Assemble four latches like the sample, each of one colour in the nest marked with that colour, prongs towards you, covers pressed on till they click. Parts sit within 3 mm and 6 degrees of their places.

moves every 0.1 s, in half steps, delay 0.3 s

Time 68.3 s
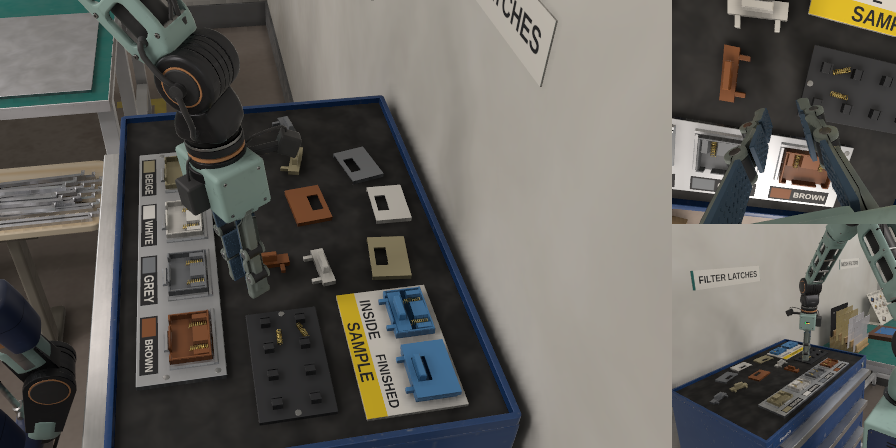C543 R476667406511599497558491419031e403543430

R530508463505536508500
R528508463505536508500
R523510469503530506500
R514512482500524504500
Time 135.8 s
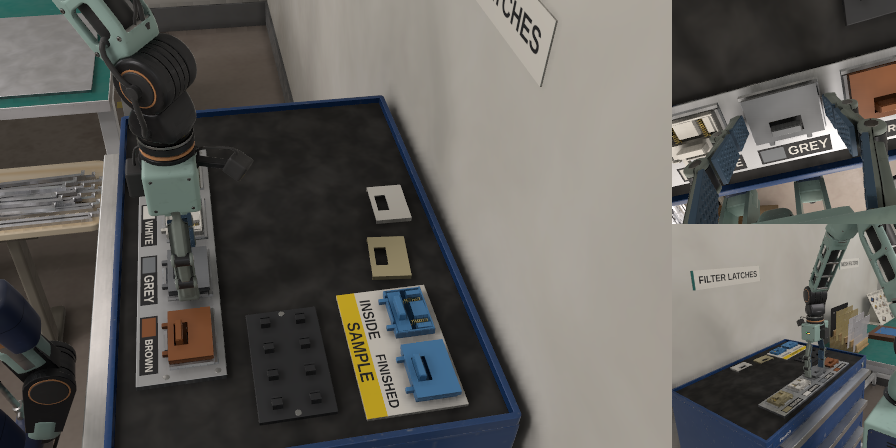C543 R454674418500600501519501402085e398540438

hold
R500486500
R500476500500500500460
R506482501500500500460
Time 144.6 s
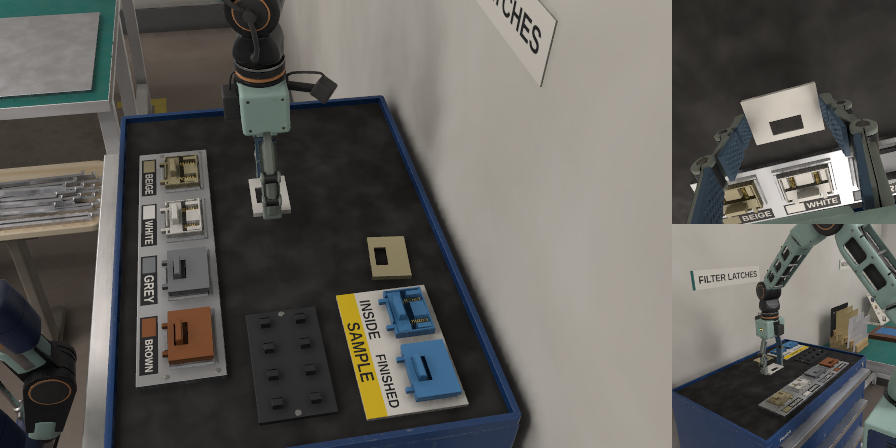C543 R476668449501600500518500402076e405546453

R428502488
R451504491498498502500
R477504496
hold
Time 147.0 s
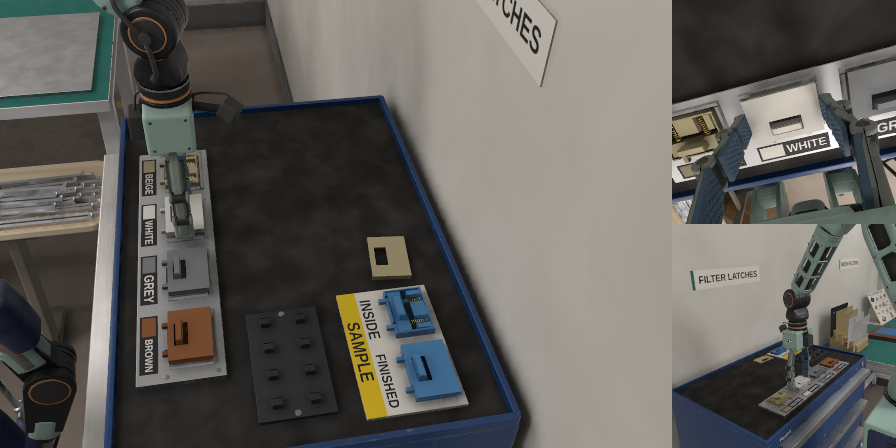C543 R449673444500600500519500402076e391538447

hold
hold
hold
hold
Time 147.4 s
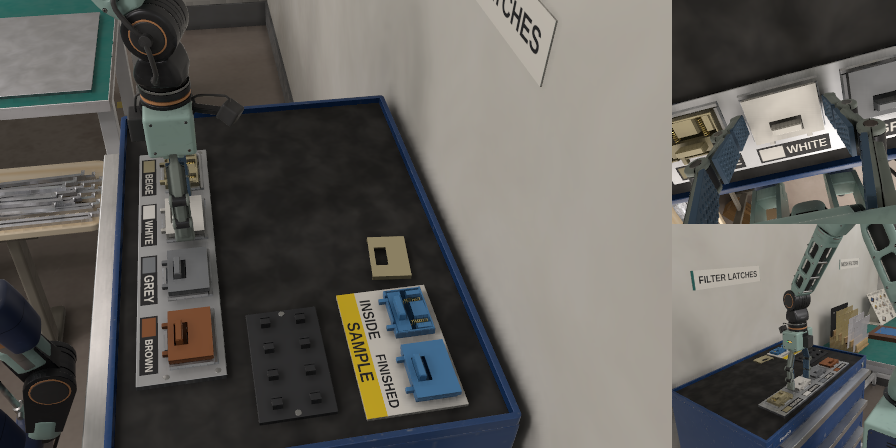C543 R449674444499600500519500402085e391538448

hold
hold
hold
R500488500
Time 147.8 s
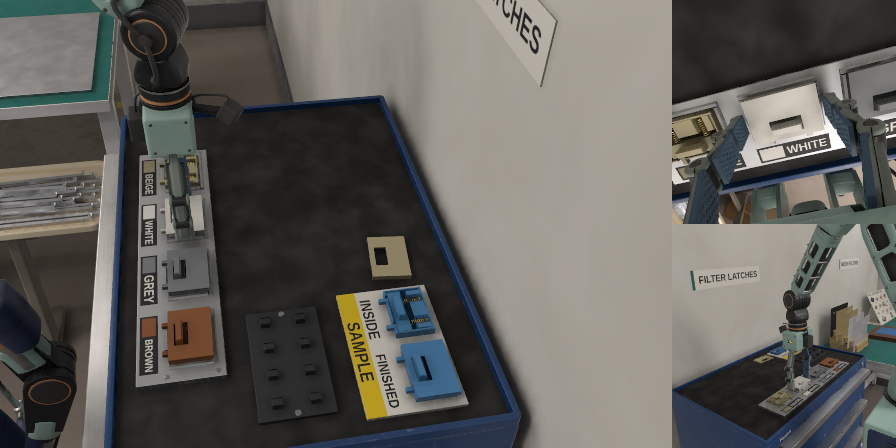C543 R449674444500600500519500402084e391538448

R500476500500502500460
R506482501500502500460
R510496503500500502460
R510504501500500502460
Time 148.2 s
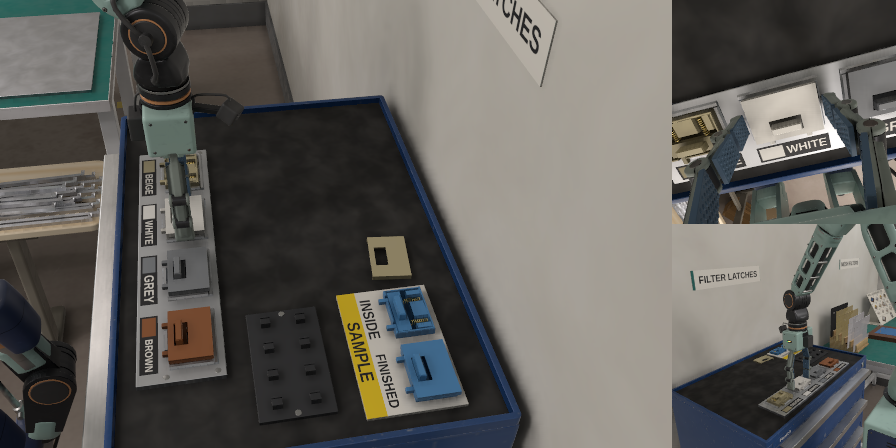C543 R449673444499600500519500402085e390538447

R504502500500500500460
R498502500500500500460
R498502502500500500469
R500504500
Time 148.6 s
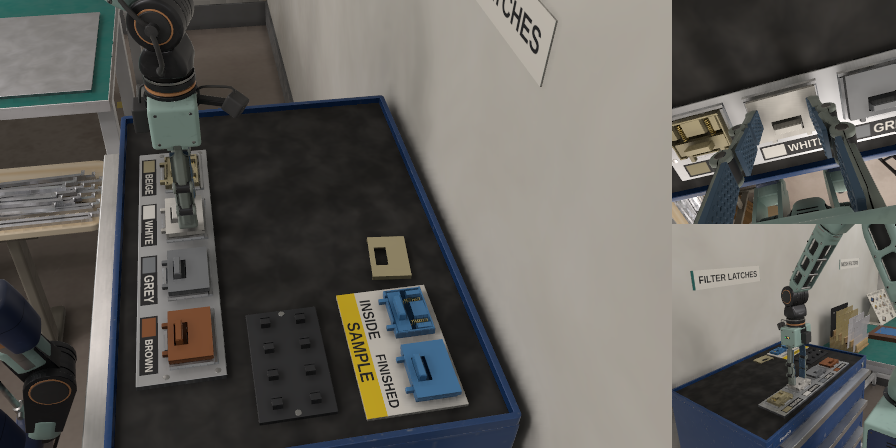C543 R451671445499600500519500402045e390538447

R500506500
R500508500
R500510500
R500516500
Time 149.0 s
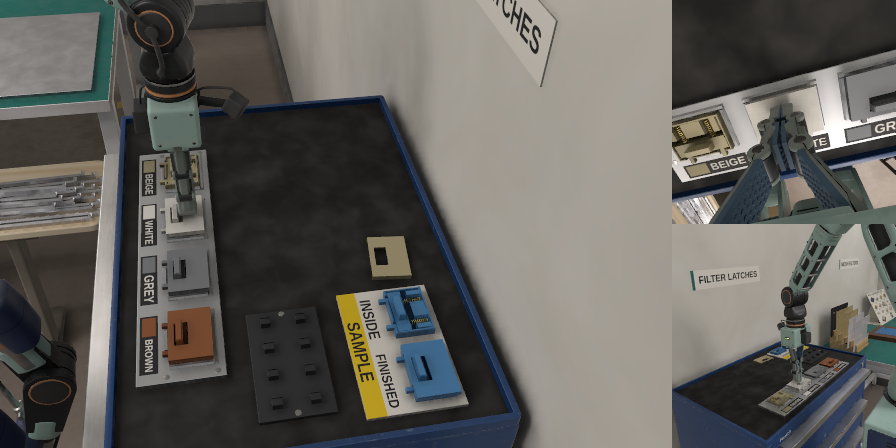C543 R450671445499600500519500402000e391538447

R500522500
R500528500500500500500
R500534500
hold
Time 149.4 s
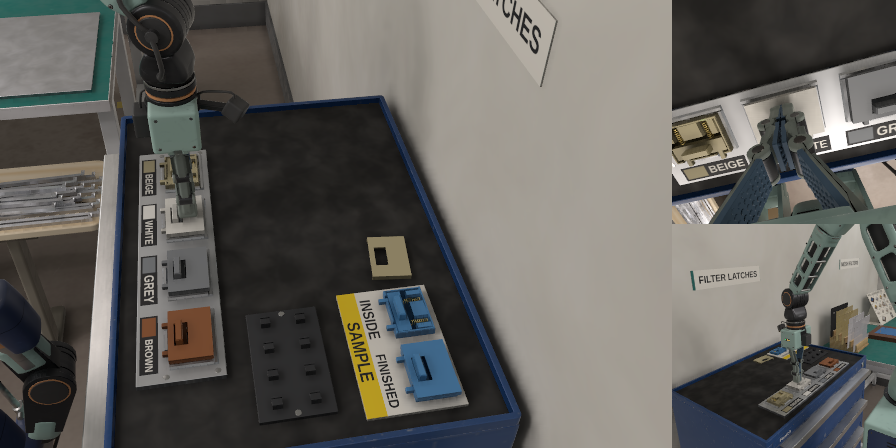C543 R450673445499600500519500402000e392538448

R500532500
R500518500
R500504500
R500502500
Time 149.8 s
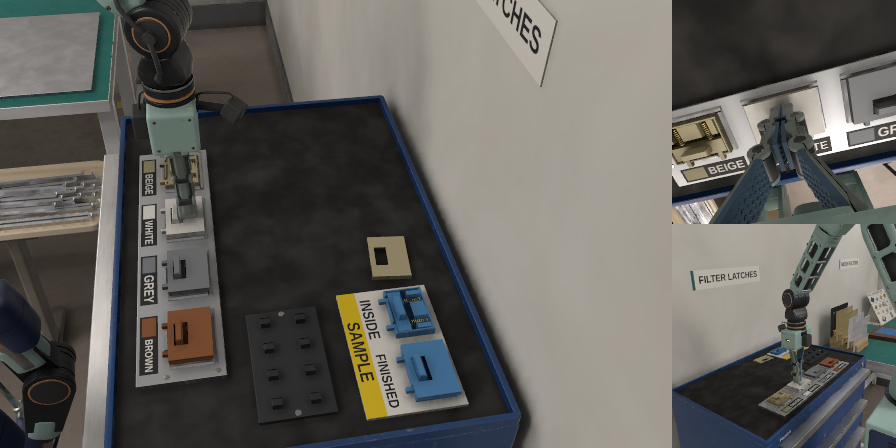C543 R450673445500600500519500402000e392538448

hold
hold
hold
hold
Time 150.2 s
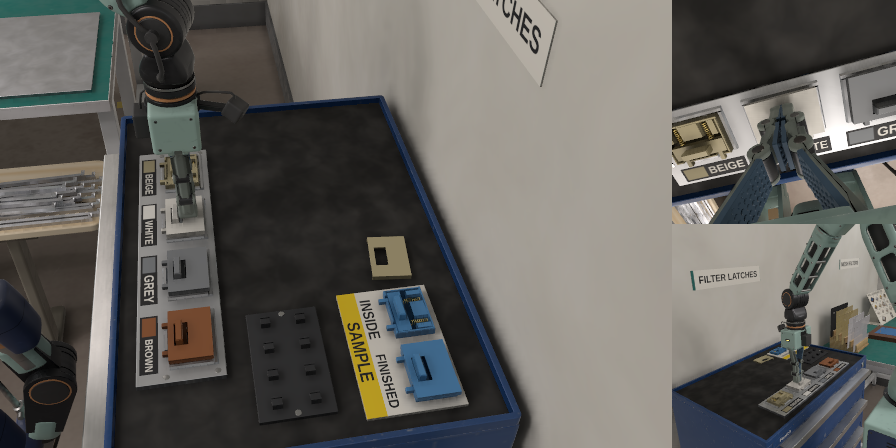C543 R451673445499600500519500402000e391538448

hold
hold
hold
hold
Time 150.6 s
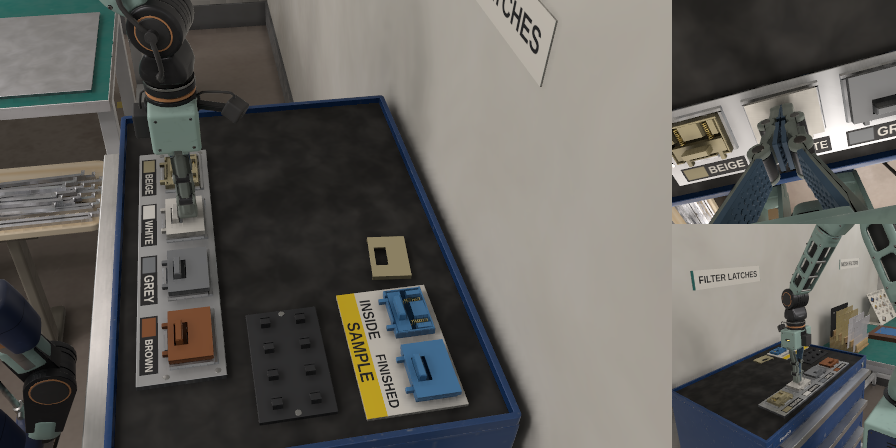C543 R451673445499600500519500402000e392538448

hold
hold
hold
hold
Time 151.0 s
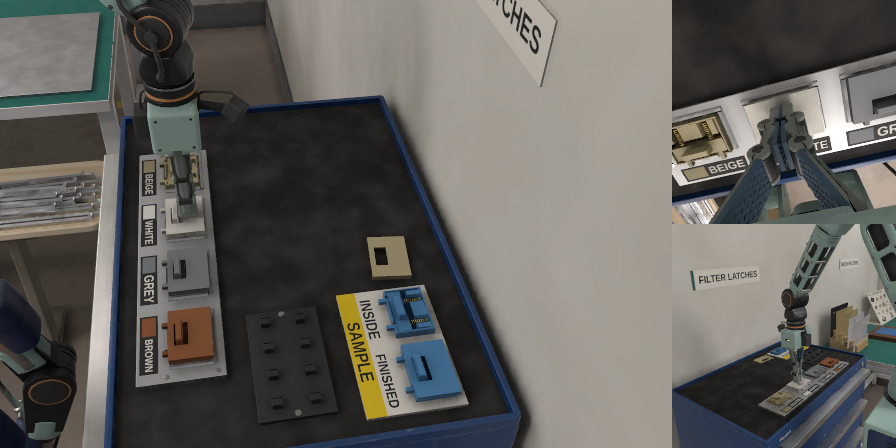C543 R451673445499600500519500402000e392538448

R500500498
R500488498
R504476498500500500540
R520472496500502500540
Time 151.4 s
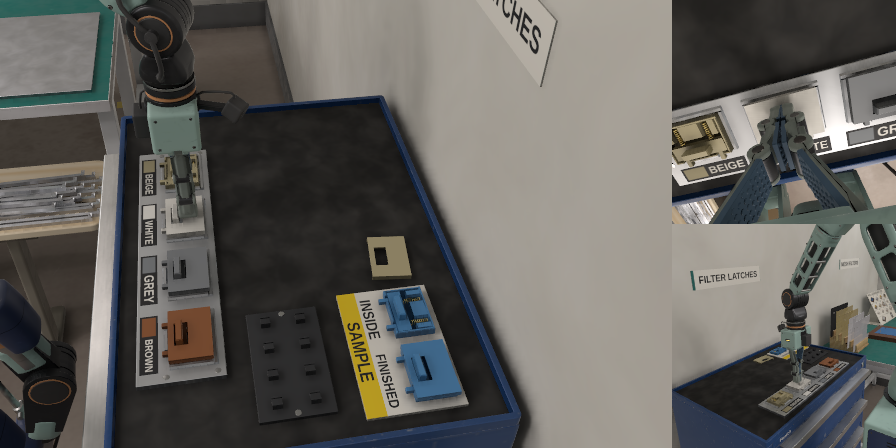C543 R451673445499600500519500402000e392538448

R539478492500502500540
R567490487500504500540
R584498481500504500540e560530516
R594502478500504500540
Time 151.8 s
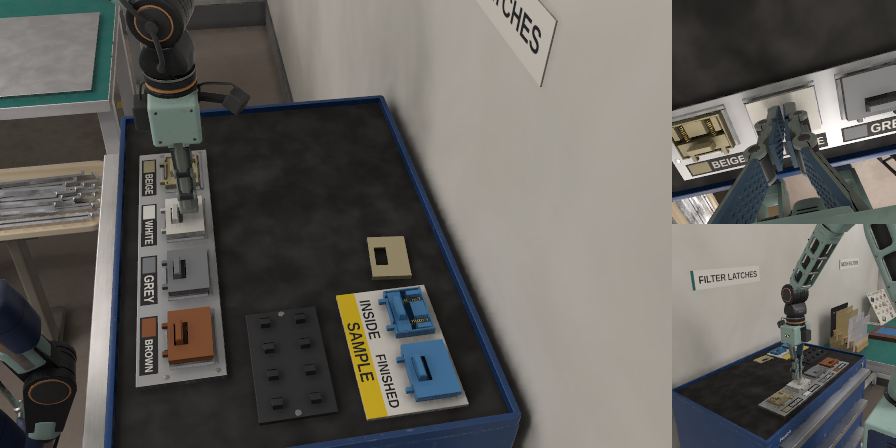C543 R452668444499600500518500402009e390537447

R596504478500504500532
R596506478500504500500
R596506478500504498500
R596504478500504498500
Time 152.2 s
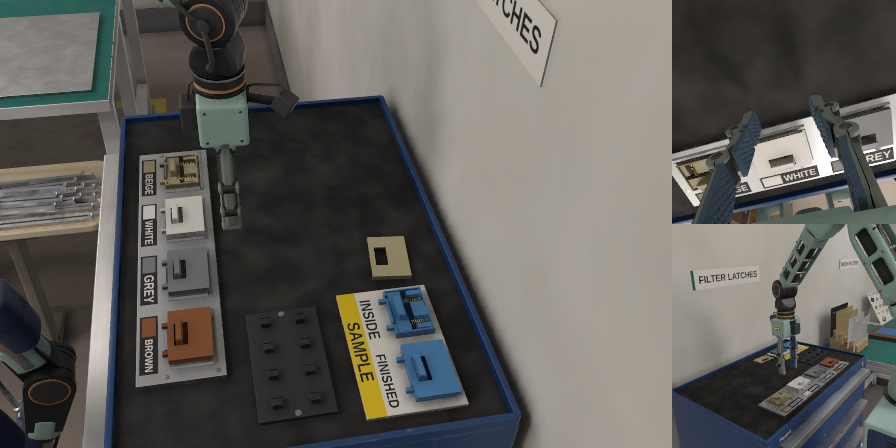C543 R469667441499600500515500401064e401543449

R596506478500504498500
R594508480500504498500
R596508480500504496500
R594510480500504496500
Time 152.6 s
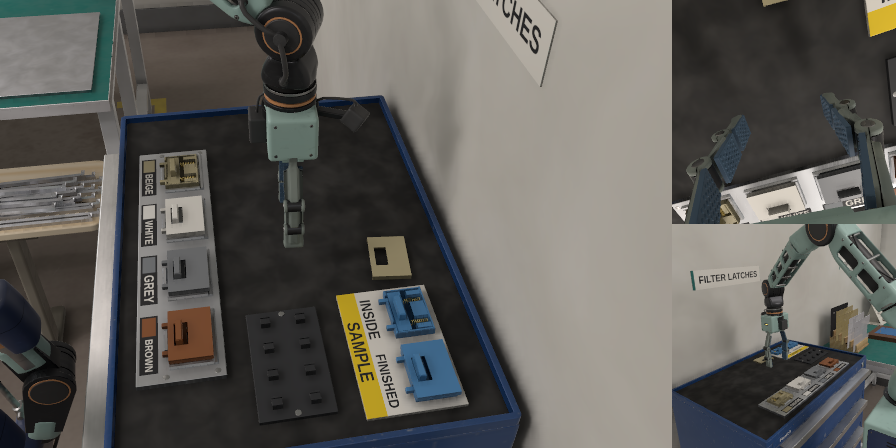C543 R490668436498600500512500401082e417554448

R586510481500504498500
R569510485502504498500
R547508489
R524504495
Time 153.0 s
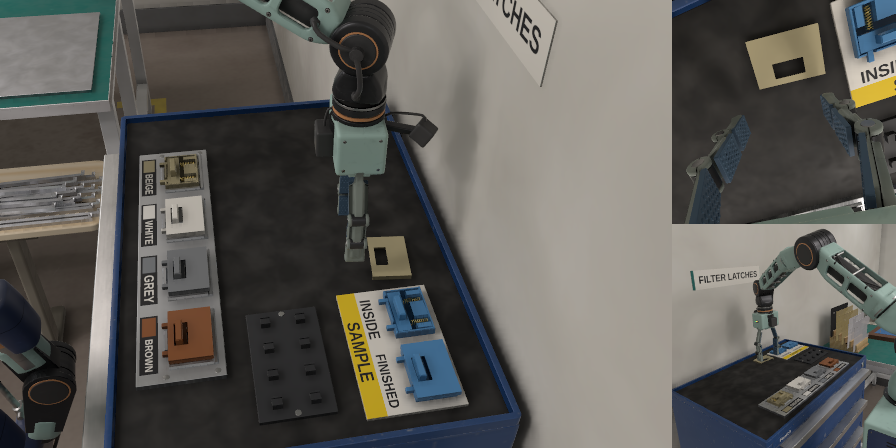C543 R511670431499600500509500400082e431570445

hold
hold
R500498500
hold
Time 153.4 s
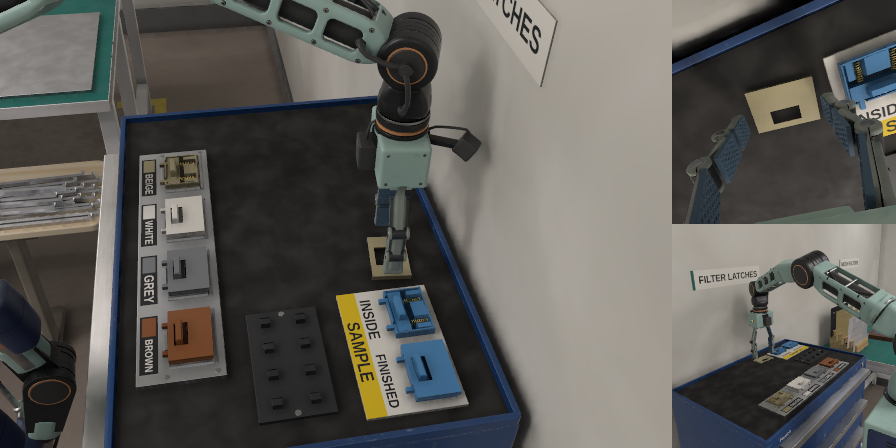C543 R522672429499600501508501400082e438581441

hold
R502512500
R502524500500502500500
R500526500
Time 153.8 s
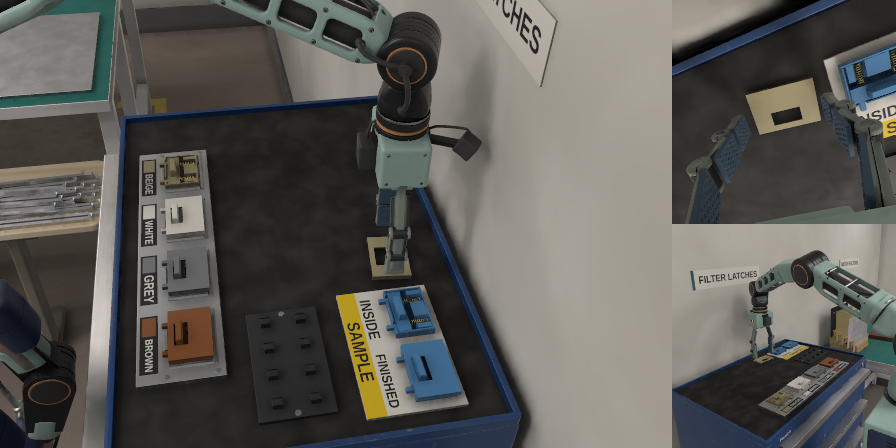C543 R522672429499600501508501400082e438581441

R500520500
R500512500
hold
R500502500
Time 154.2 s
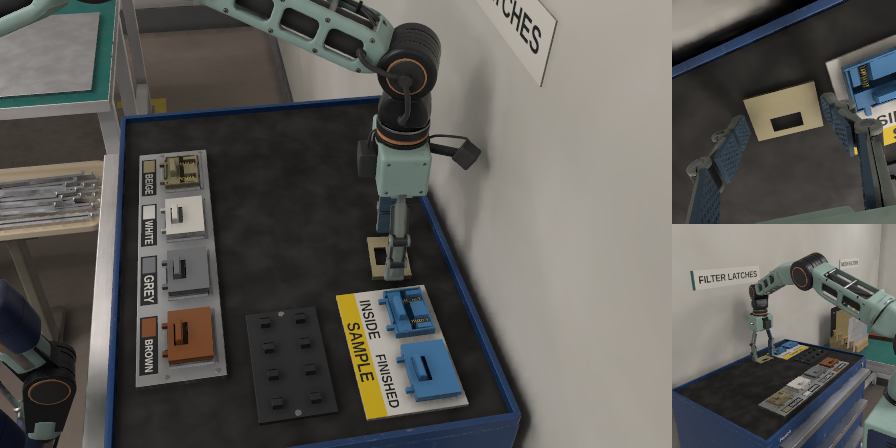C543 R522675429499600501507501400082e439582441

R500500500500500500492
R500500500
hold
hold
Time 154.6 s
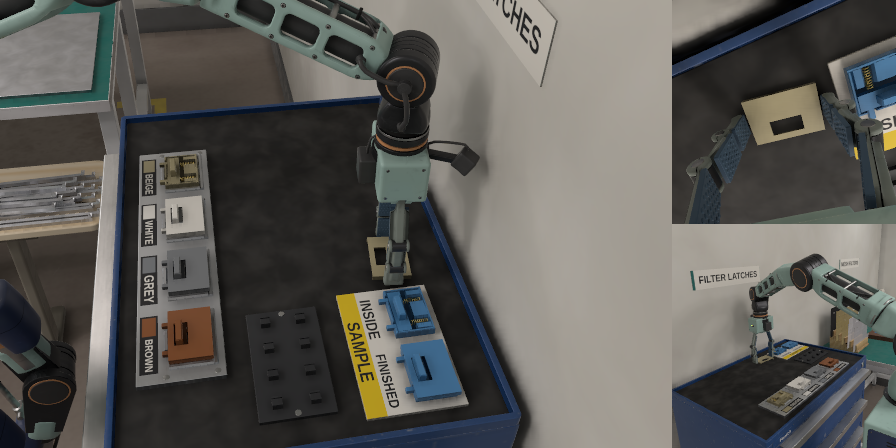C543 R522677429499600501507501400082e439583441

hold
hold
R500498500
R500488500
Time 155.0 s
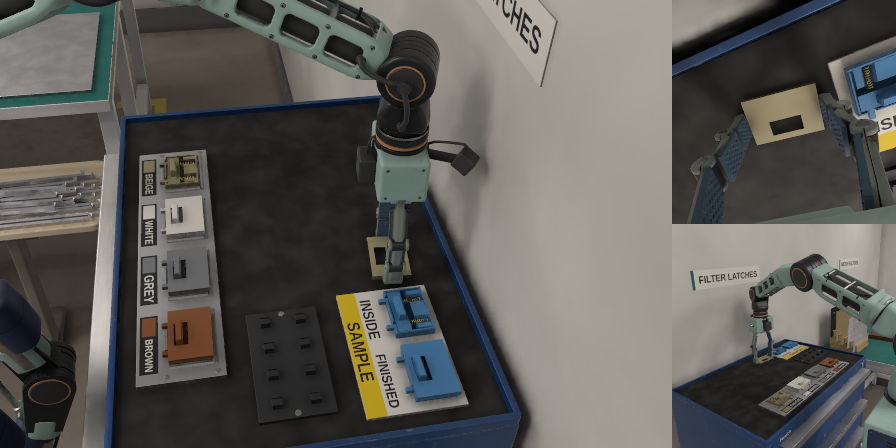C543 R522677429499600501507501400076e439583441

R498476500
R483478508500498500500
R462486520
R438488537498496500500e456432541
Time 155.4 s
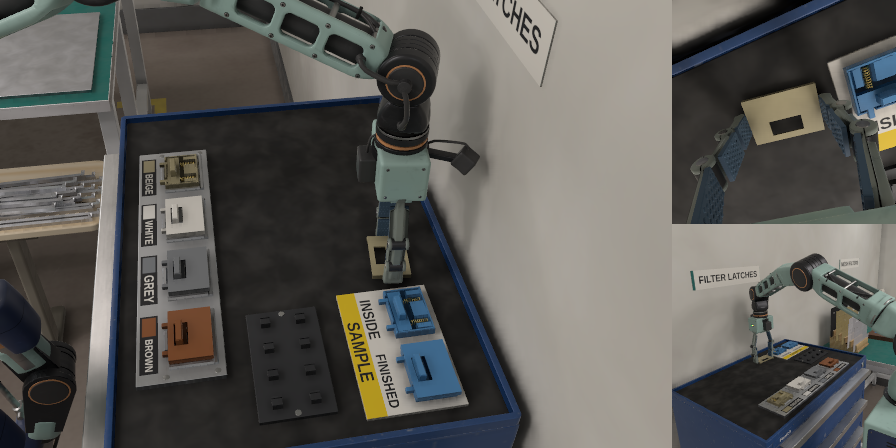C543 R522676429499600501507501400076e439583441

R418486545e443422546
R409484550500496500500e436422537
R407486550
R407488550500496502500
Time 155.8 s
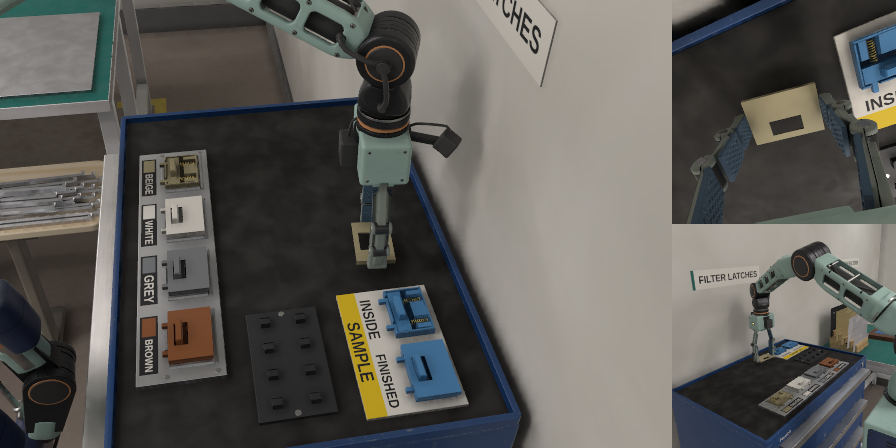C543 R514672433500600500508500400076e433573445

R407490552500496502500
R409492552500496502500
R409494550
R409494550500498502500
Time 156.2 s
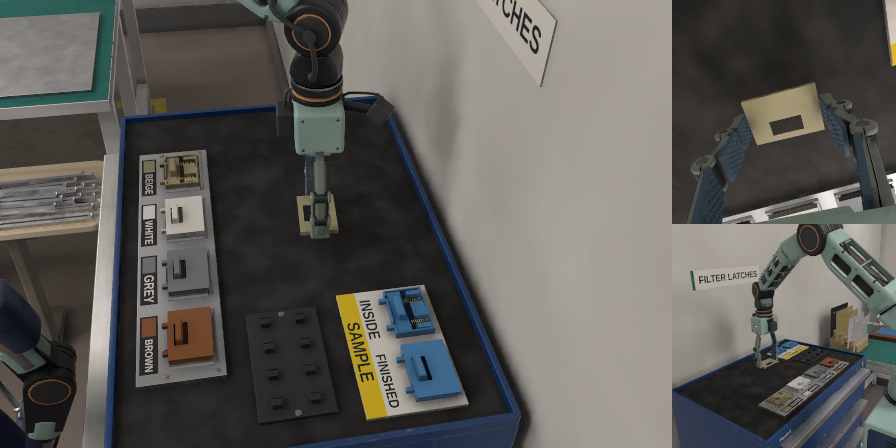C543 R494669444501600500511500401076e418556452

R407494552500496502500
R409496550500496502500
R409500550500496502500
R413500550500496502500
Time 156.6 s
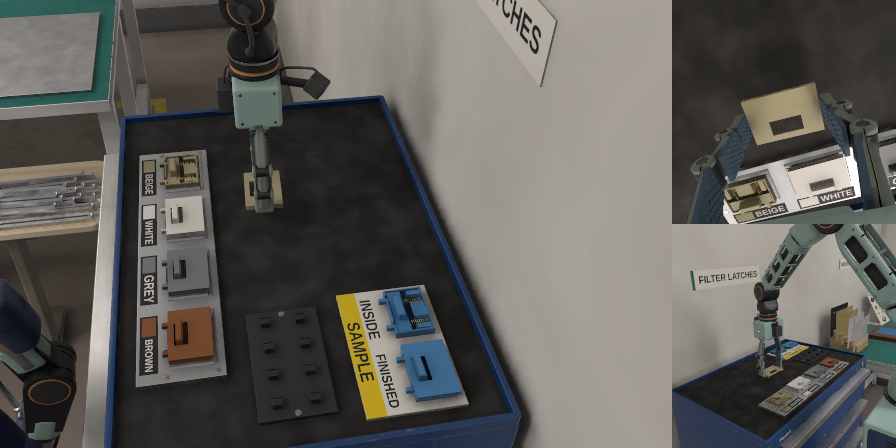C543 R474668455501600500513500401076e403546455

R417500547500496502500
R435502535
R456504525502498502500
R479504512
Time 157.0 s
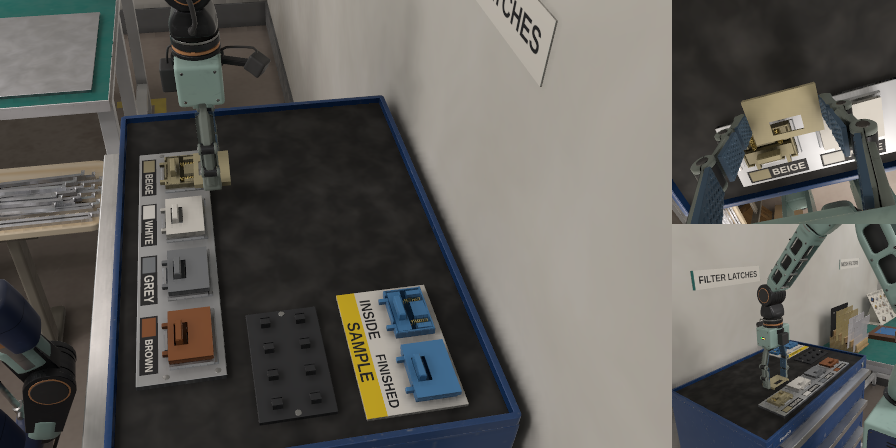C543 R454668466501600500517500401076e390539455

R492502503
R500500500500500502500
hold
hold
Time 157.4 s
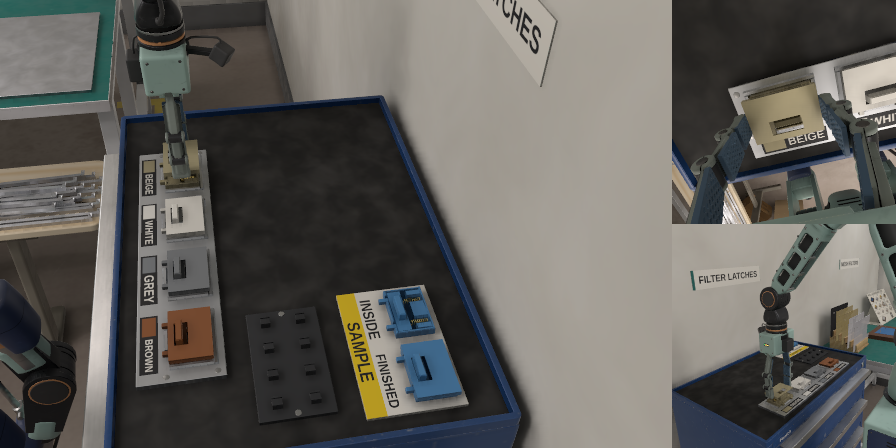C543 R444668471500600501518501402076e384537454

hold
hold
hold
hold
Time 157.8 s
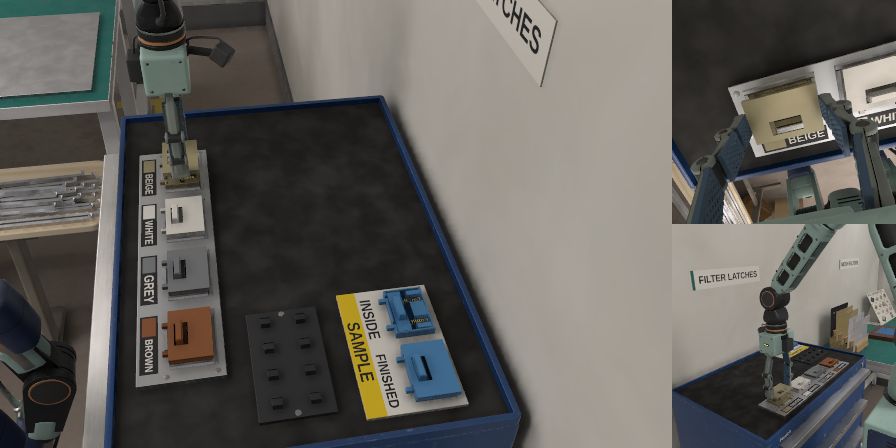C543 R444668472500600501518501402076e384537454

hold
R500510500
R502520500
R502520500
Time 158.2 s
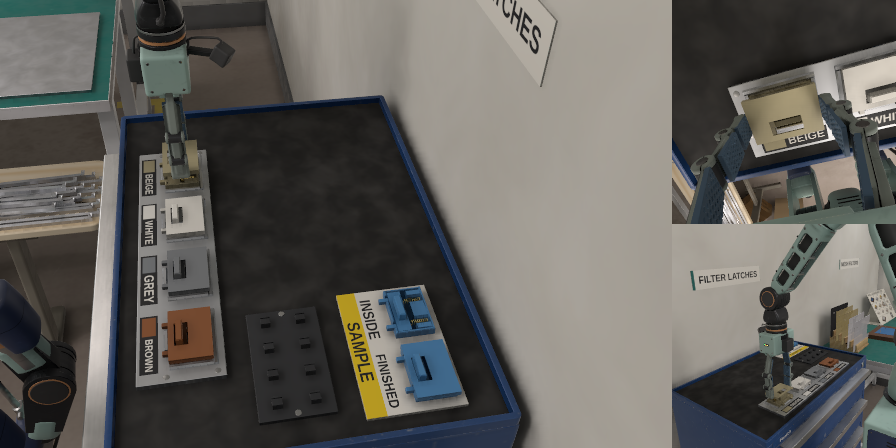C543 R444668471500600501518501402076e384537454

R500516500
R498510500
R500508500
R500506500
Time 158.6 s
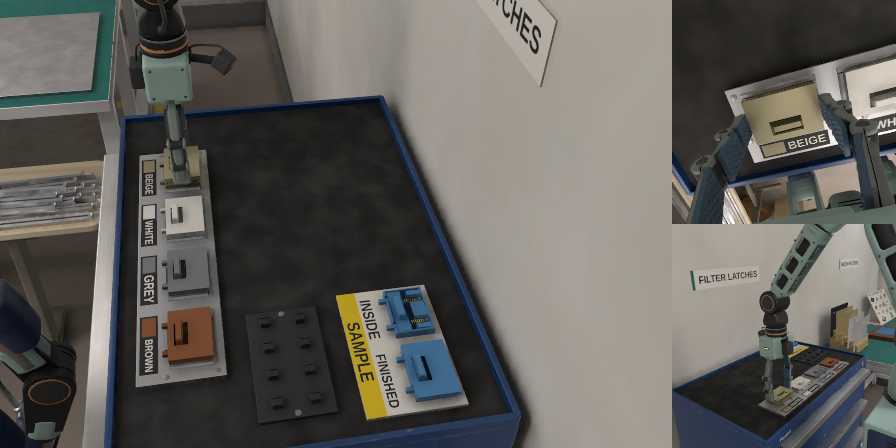C543 R444671471499600501518501402076e386538456

R500504500500500500508
R500500500
hold
hold
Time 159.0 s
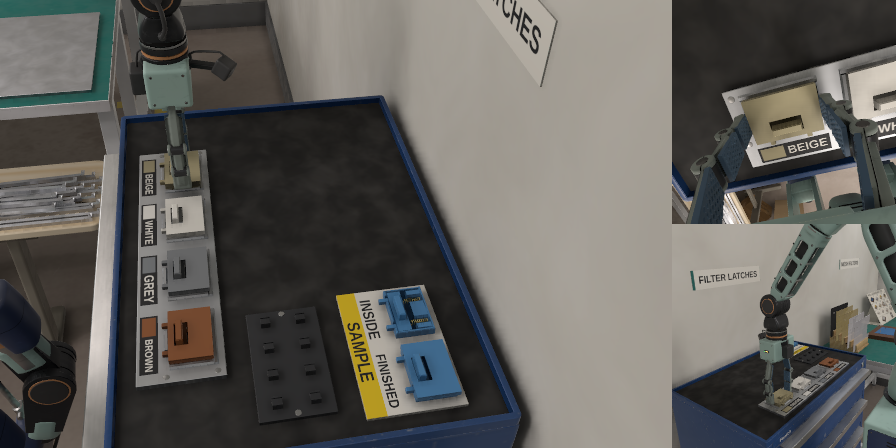C543 R444673471499600501518501402076e387538457

hold
hold
hold
hold
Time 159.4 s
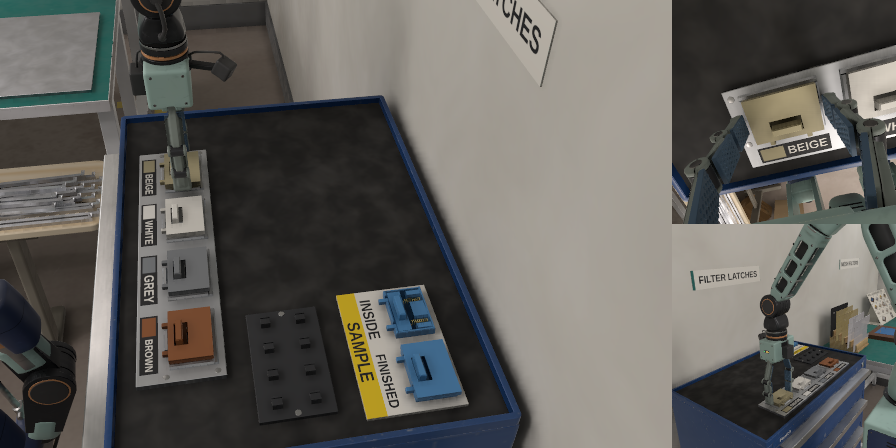C543 R444673471499600501518501402085e387538457

hold
hold
R500488500
R500478500498500500460
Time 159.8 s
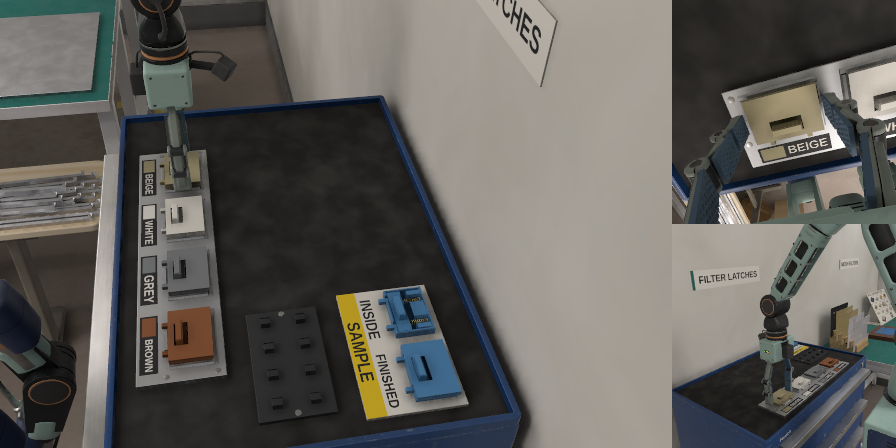C543 R444673471499600501518501402084e387538457

R504484502498500500460
R508498503500500500460
R508504501500500502460
R504504500500500500460
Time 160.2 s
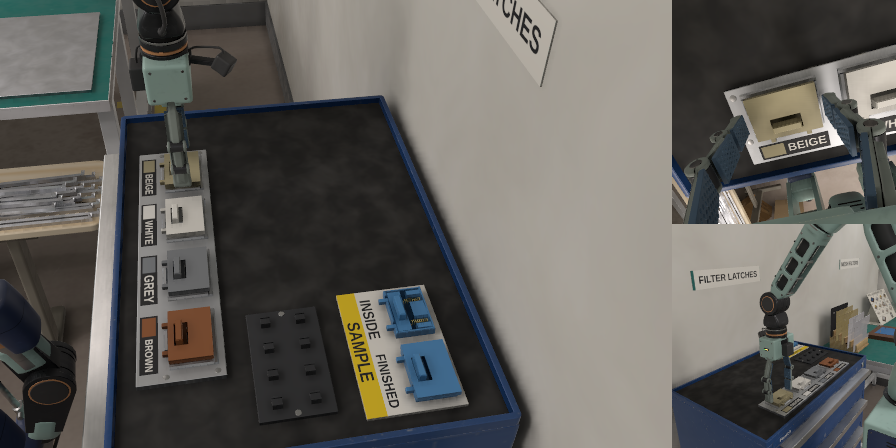C543 R444671471500600500518500402083e386538456

R500502500500500500460
R498502500500500500466
R500504500
R500504500
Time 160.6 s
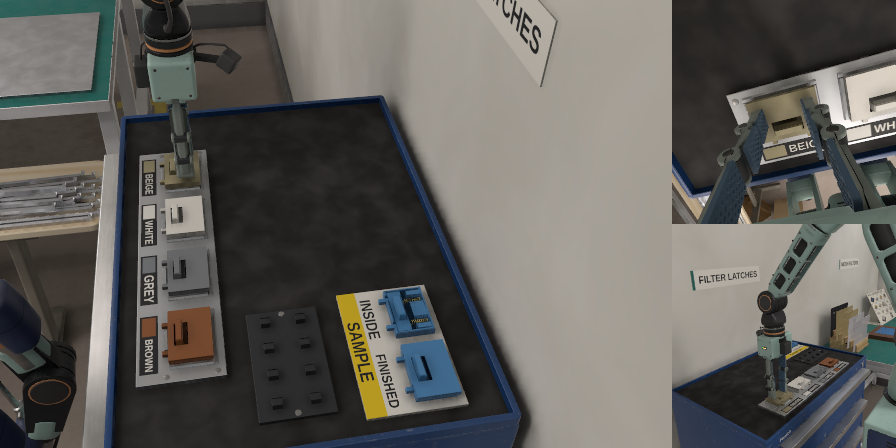C543 R445671472499600500518500402034e387538456

R500506500
R500510500
R500516500
R500522500
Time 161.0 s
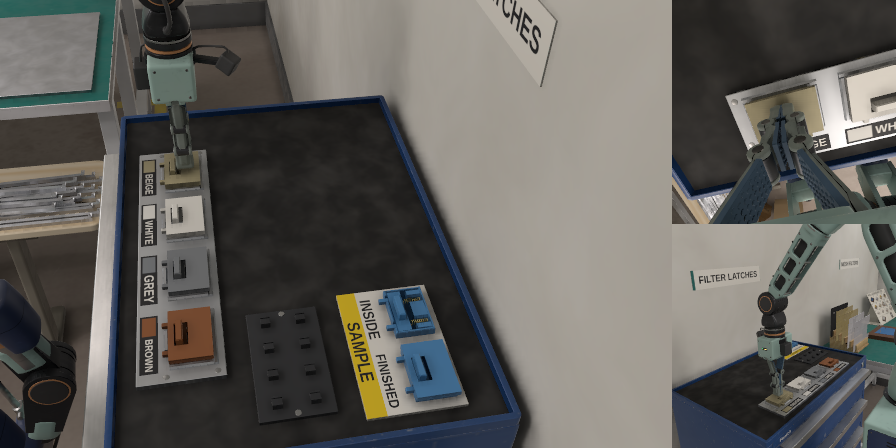C543 R445672472499600500518500402000e387538457

R500530500
R500534500
R500534500
R500532500
